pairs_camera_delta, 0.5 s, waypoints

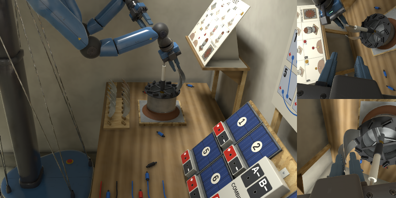R 137 -159 1502, 37 66 65, -88 47 3, 15. L -4 -388 1601, 53 82 -22, -53 52 67, 38. Base. Camera 893, 4 -87 -49

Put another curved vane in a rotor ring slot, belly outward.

R: position x=-79 y=+32 z=-62 rotation rx=+0.3 ry=-10.1 rz=-5.3 | L: position x=-1 y=+0 z=-1 | base forward=+0 left=+0 turn_left=+0.0
